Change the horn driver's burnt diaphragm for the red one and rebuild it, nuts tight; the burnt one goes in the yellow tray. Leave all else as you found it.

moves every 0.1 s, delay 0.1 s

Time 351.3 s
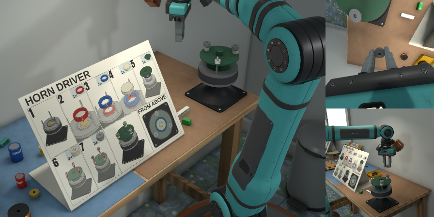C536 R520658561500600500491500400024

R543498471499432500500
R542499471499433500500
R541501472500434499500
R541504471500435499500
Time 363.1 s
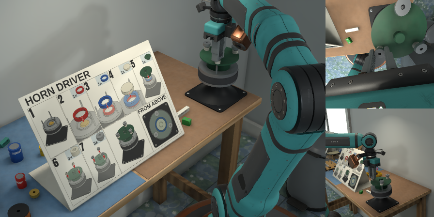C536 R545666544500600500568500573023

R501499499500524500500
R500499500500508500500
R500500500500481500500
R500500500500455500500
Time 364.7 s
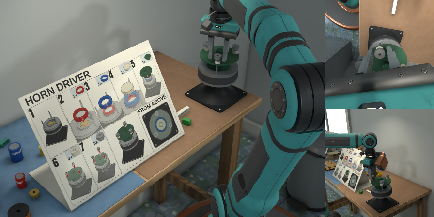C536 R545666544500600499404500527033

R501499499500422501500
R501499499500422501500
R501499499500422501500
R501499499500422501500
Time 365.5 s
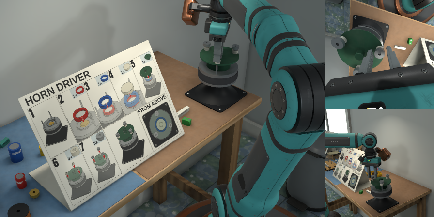C536 R545666544500600500493500400033

R501500499499421500500
R501500499499422500500
R501499500499422500500
R500499500499425500500
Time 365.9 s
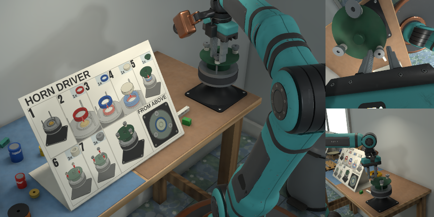C536 R545666543500600500562500421033

R500499500499439500500
R500499500500457500500
R501499500500476500500
hold
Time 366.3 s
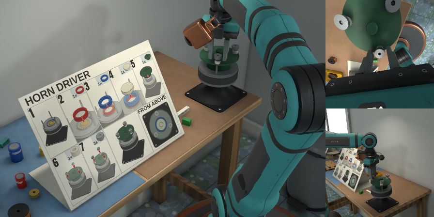C536 R545666544500600500597500475033

hold
R500500499500499500479
hold
hold
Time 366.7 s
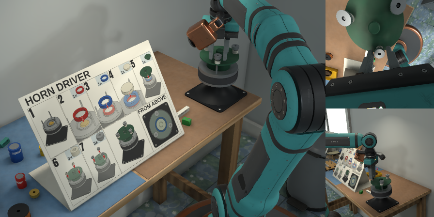C536 R545666544500600500598500479024

R501499499
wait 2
R501499499500523500500
R501499499500547500500
R501499499500567500500
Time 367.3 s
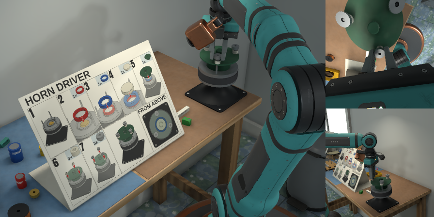C536 R545666544500600500593500462024

R501499499500575500500
R501499499500577500500
R501499499500578500500
R501499499500579500500
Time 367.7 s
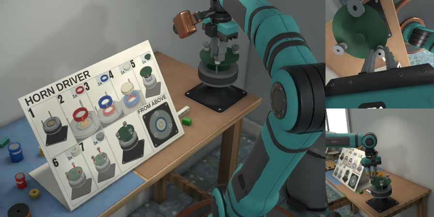C536 R545666544500600500547500412024

R501499499500579500500
R501499499500579500500
R501499499500579500500
R501499499500579500500
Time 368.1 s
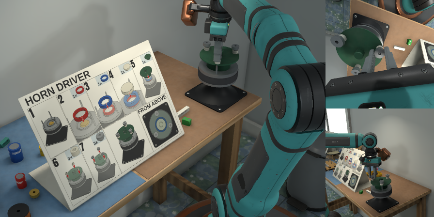C536 R545666544500600500466500406024

R501499499500579500500
R501499499500579500500
R501499499500579500500
R501499499500579499500
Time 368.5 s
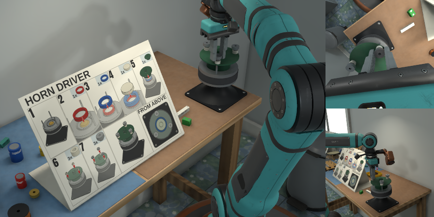C536 R545666544499600500404499472024

R501499499500579499500
R501499499500579499500
R501499499500579499500
R501499499500579499500
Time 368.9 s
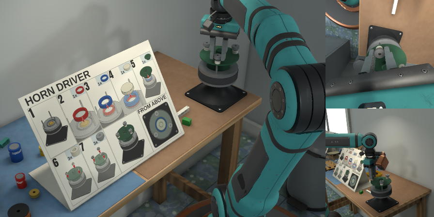C536 R545666544499600500410499544024

R501499499500578499500
R501499499500578500500
R501499499500578500500
R501499499500578500500
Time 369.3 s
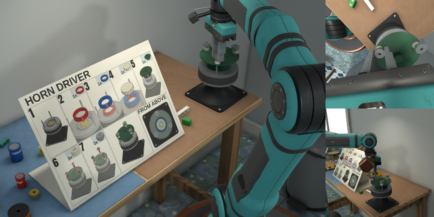C536 R545666544500600501472499596024

R501499499500578500500
R501499499500579500500
R501499499500576500500
R501499499500561500500
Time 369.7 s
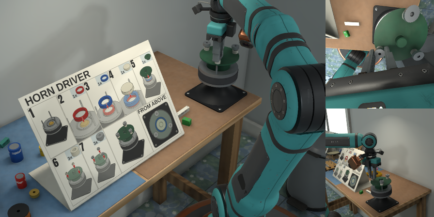C536 R545666544500600500561500579024

R501499499500543500510
R501499499500524500500
hold
hold
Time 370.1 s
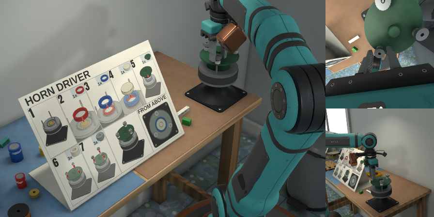C536 R545666543500600500585500552034

R500500500500497500500
R500500500500477500500
R500500500500454500500
R500499500500436500500
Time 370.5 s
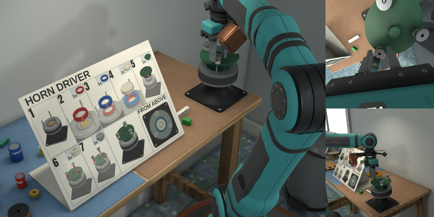C536 R545666544500600500576500565034

R501499499500426500500
R501499499500423500500
R501499499500422500500
R500499500500422500500
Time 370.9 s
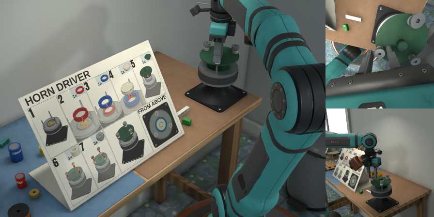C536 R545666543500600500517500599034

R500499500500422500500
R500500500500422500500
R501500499500421500500
R501499499500421500500
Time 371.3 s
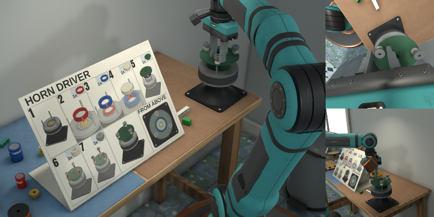C536 R545666544500600500438500579034

R501499499500421500500
R500499499500422501500
R500499500500422501500
R500499500500422501500
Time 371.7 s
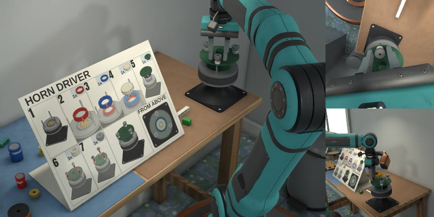C536 R545666543500600499400500507034

R501499500500422501500
R501499499500422500500
R501499499500422500500
R501500499500422501500
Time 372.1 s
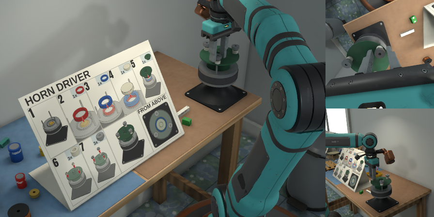C536 R545666544500600500428500431034

R501500500500421501500
R501500500500421501500
R500499500500421500500
R500499499499422500500
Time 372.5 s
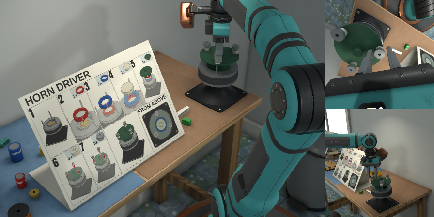C536 R545666544500600500504500400034

R500499499499422500500
R501499500499422500500
R501499500500425500500
R501499500500439500500
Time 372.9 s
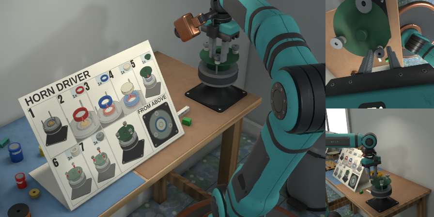C536 R545666543500600500577500436034

R500499499500457500500
R500500499499476500500
hold
hold
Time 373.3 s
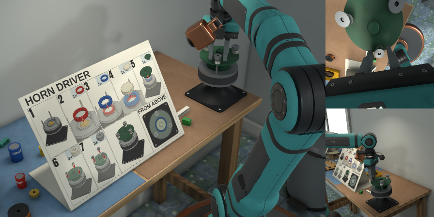C536 R545666543500600500597500477034

R501499500500499500479
hold
hold
hold
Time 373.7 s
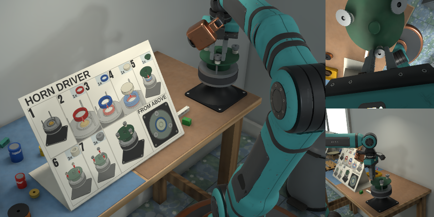C536 R545666543500600500598500479024

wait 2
R501499500500523500500
R501499500500547500500
R501499500500567500500
R501499500500575500500
